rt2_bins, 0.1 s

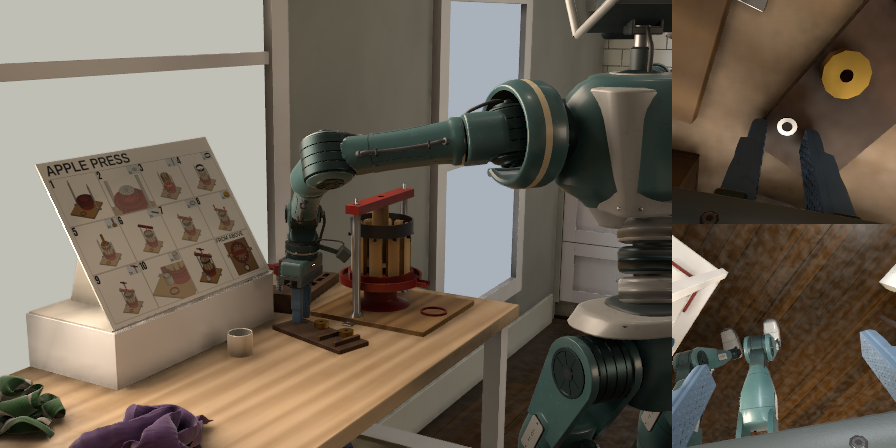R 370 -295 275, 1 1 -100, 0 -100 -1, 110. L 416 488 25, 2 2 -100, -77 64 0, 26. Base. Camera -1296 1006 601, 92 -32 -21, -33 -94 0

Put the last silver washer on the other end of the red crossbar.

0 128 128 128 128 128 128 0 128 128 126 128 128 128 194 128 128 128
